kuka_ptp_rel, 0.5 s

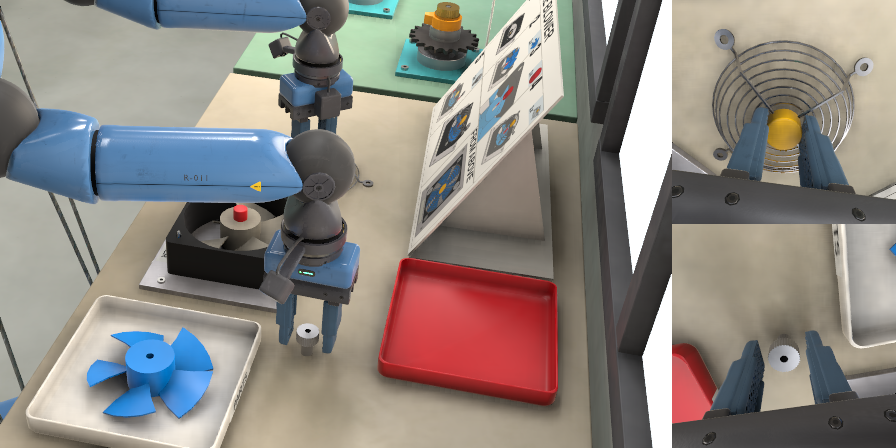R joints -2 3 88 0 -90 -74, 453 -201 29, 0 0 -100, -97 23 0, 40. L joints -4 3 89 0 -92 -58, 452 188 36, 0 0 -100, 88 47 0, 30. Torso joints 803. Base. Camera 435 -988 746, 4 81 -58, 100 -1 6

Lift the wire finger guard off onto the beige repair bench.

R: PTP_REL {A1 0.04, A2 0.03, A3 -0.05, A4 0.02, A5 0.01, A6 -0.04}
L: PTP_REL {A1 -0.16, A2 0.09, A3 -0.01, A4 -0.23, A5 -0.16, A6 0.06}
L: GRIP(46.1)
